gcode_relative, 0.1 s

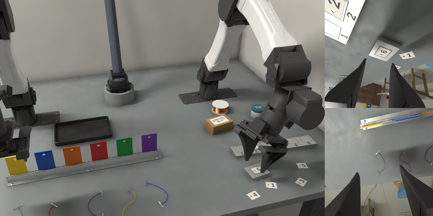R 397 -296 128, 7 1 -100, -2 100 1, 75. L 454 261 37, 11 -46 -88, 94 34 -6, 47. Camera 985 -131 582, -81 23 -53, 27 96 1

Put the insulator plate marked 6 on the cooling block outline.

T2 G91 G1 X-1.7 Y0.0 Z-0.5 A2.7 B2.3 C8.1 S46.6
